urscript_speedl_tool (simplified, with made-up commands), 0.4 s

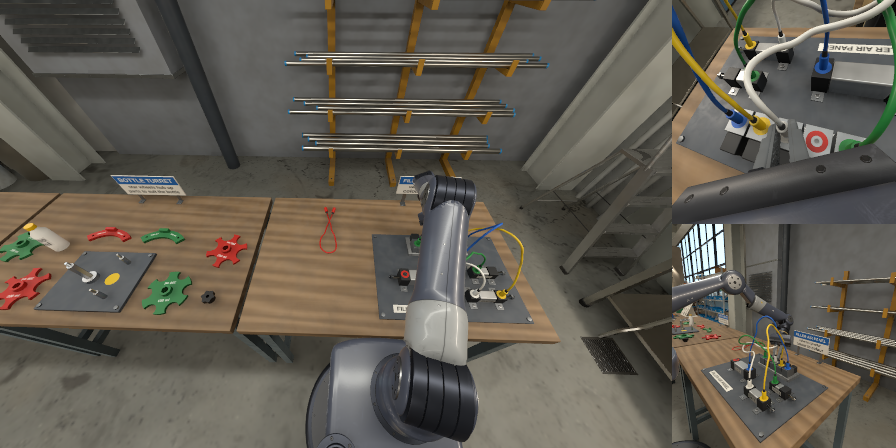R 398 684 502, 33 70 -63, -88 -1 -47, 13. Base. Head 4 50. Camera 767, 0 77 64, 100 0 0

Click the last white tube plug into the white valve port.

speedl(in_tool([-0.032, 0.001, 0.032, 0.00, 0.00, 0.00]), a=5)
rq_move(255)
set_base([0.000, 0.000, 0.000])
set_head([0.00, 0.00])
